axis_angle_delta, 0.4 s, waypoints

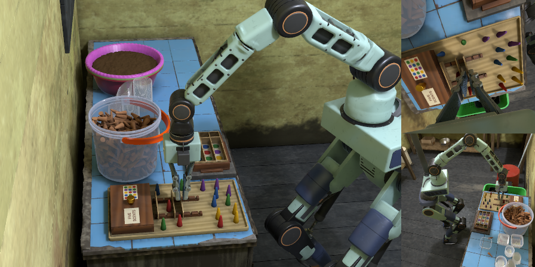R 548 -136 65, 0 0 -100, -93 38 1, 8. Base. Camera 1174 1014 1109, -43 -72 -54, -87 49 3

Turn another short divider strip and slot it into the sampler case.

position: 0.0 -0.1 -2.6; gripper: 0.9
base: 0.0 0.0 0.0
